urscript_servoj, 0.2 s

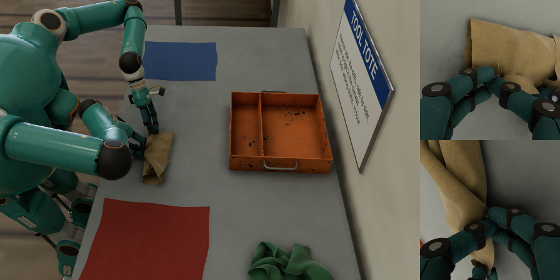R joints 100 36 -94 135 41 -87 -50, 371 -3 28, 52 15 -84, -85 9 -51, 0, tips 0 -1 144, 12 6 146, -12 7 146. L joints 75 67 -67 136 -120 63 3, 393 88 39, 27 -38 -89, -1 -92 39, 0, tips 0 7 146, 12 -4 147, -12 -5 147. Torso joints 441. Base. Camera 633 -927 1022, -3 70 -71, 100 4 0
servoj([1.7457, 0.6350, -1.6395, 2.3613, 0.7083, -1.5255, -0.8715]) # right
rq_move(255) # right
set_thumb([0.000, -0.001, 0.144]) # right
set_index([0.012, 0.006, 0.146]) # right
set_middle([-0.012, 0.007, 0.146]) # right
servoj([1.3143, 1.1645, -1.1685, 2.3768, -2.1031, 1.1070, 0.0549]) # left
rq_move(255) # left
set_thumb([0.000, 0.007, 0.146]) # left
set_index([0.012, -0.004, 0.147]) # left
set_middle([-0.012, -0.005, 0.147]) # left
set_torso([0.441])
set_base([0.000, 0.000, 0.0000])

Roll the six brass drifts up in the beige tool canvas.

rq_move(254) # right
set_thumb([0.000, 0.025, 0.125]) # right
set_index([0.012, -0.017, 0.133]) # right
set_middle([-0.012, -0.015, 0.134]) # right
servoj([1.2721, 1.1789, -1.1652, 2.4057, -2.1788, 1.0848, 0.0923]) # left
rq_move(254) # left
set_thumb([0.000, 0.001, 0.143]) # left
set_index([0.012, 0.002, 0.145]) # left
set_middle([-0.012, -0.001, 0.145]) # left
